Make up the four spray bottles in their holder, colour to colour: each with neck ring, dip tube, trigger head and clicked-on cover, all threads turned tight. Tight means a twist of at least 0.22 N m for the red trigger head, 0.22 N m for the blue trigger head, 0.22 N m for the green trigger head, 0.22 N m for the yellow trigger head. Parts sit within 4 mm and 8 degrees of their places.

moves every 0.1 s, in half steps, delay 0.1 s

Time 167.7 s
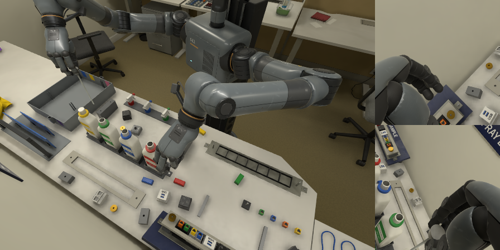C553 R400599389500600496515496401013t516530623i525561625m506560624r487542561e419602486 L490621313501600500565500576054t517489624i527418625m506418625r487460567e592587351

R550472421496500502500
R548496423t501505499
R537510440496500500500t501506499i500496499r500500499
R526512460t501505499
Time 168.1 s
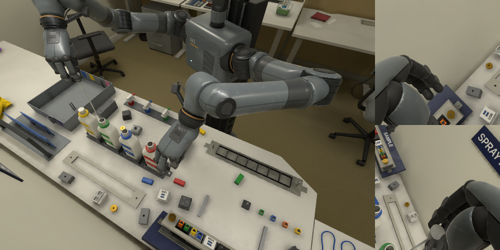C553 R411595372499600495515495401013t516531623i525561625m506560624r487542561e423596472 L490621313501600500565500576054t517489624i527418625m506418625r487460567e592587351

R513510483t501504499
R504504496
hold
hold
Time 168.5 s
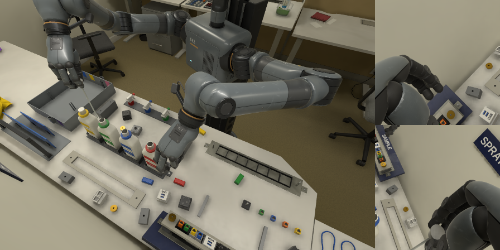C553 R413597369499600493515493401013t516530623i525560625m506560624r487541560e425597469 L490621313501600500565500576054t517489624i527418625m506418625r487460567e592587351

R500502500502500498500
R498504498504500496500
R498506498504500494500
R500506498504500494500
hold
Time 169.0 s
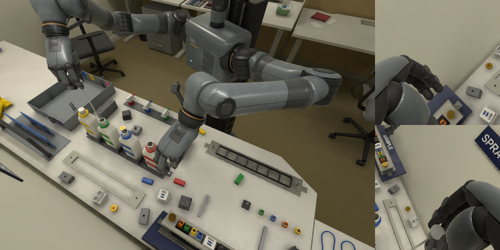C553 R413597368502600495515495401013t516530623i525560625m506560624r487541560e425597468 L490621313500600500565500576054t517489624i527418625m506418625r487460567e592587351

R500500500
hold
hold
R500516502
R498532502
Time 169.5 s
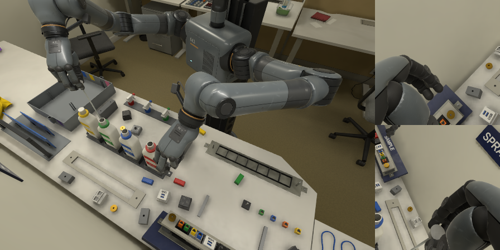C553 R413598368503600496515496401013t516530623i525560625m506560624r487541560e425597467 L490621313500600500565500576054t517489624i527418625m506418625r487460567e592587351

R498546500
R500554500
R500576500e487538525
R500594500
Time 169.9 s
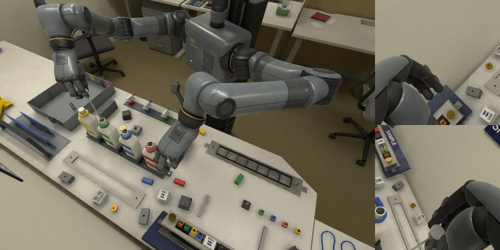C553 R413609368503600496515496401013t516530623i525560625m506560624r487541560e423603470 L490621313500600500565500576054t517489624i527418625m506418625r487460567e592587351

R500602502
R500600502
R500580500
R500554500
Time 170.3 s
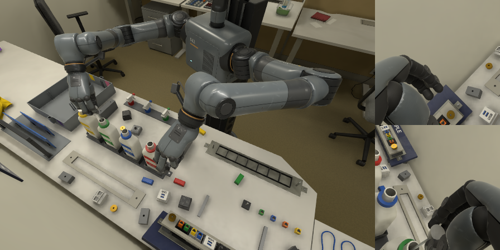C553 R413631368503600496515496401013t516530623i525560625m506560624r487541560e421614475 L490621313501600500565500576054t517489624i527418625m506418625r487460567e592587351

R502526500
hold
hold
hold
hold
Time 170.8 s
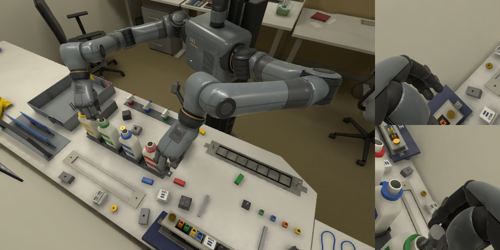C553 R413636368503600496515496401013t516530623i525560625m506560624r487541560e421618477 L490621313501600500565500576054t517489624i527418625m506418625r487460567e592587351

R500512502
R500526502
R500530502
R500528502
R502516500
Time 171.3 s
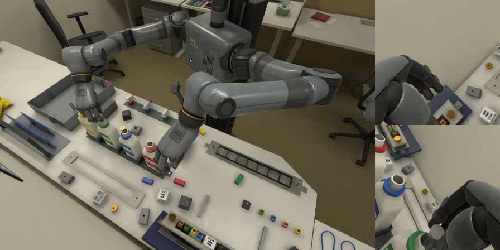C553 R413640369503600496515496401013t516530623i525560625m506560624r487541560e421620478 L490621313501600500565500576054t517489624i527418625m506418625r487460567e592587351

hold
hold
hold
Rt500502500i500498500m500499500
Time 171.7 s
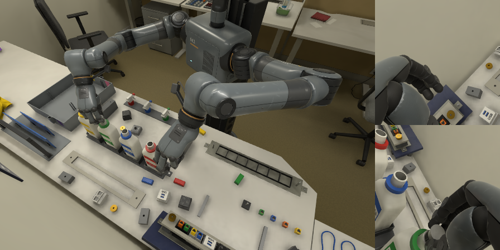C553 R413642369503600496515496401013t516530623i525560625m506560624r487541560e421621478 L490621313500600500565500576054t517489624i527418625m506418625r487460567e592587351

Rt499500500i500499500m500499500
Rt500499500i500501500m500501500
Rt500499500i500502500m500502500
Rt501498500i500503500m500503500
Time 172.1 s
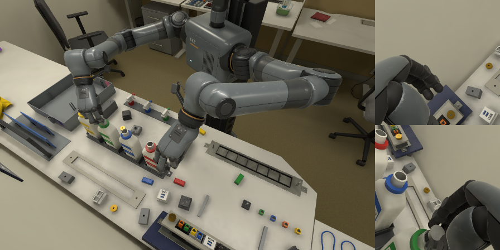C553 R413642369503600496515496401015t516529624i525561625m506560624r487541560e421621478 L490621313501600500565500576054t517489624i527418625m506418625r487460567e592587351

Rt500497500i500503500m500503500
Rt500492500i501510500m500509500r500499503
Rt500492500i501510500m500511500r500499505
Rt501495500r500499505
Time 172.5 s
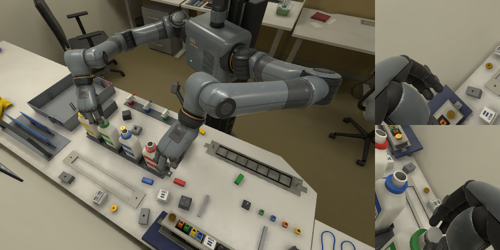C553 R413642369503600496515496401028t516524624i525568625m506567624r487541561e421621478 L490621313501600500565500576054t517489624i527418625m506418625r487460567e592587351

Rt501498500r500500504
hold
hold
hold
